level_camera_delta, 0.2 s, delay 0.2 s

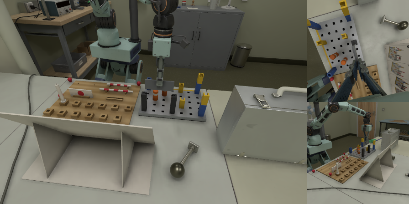R 36 345 571, -1 100 -1, -10 -1 -99, 5. Base. Camera 533, 2 63 78, 100 -3 0

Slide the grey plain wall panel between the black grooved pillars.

R499508500500500500496
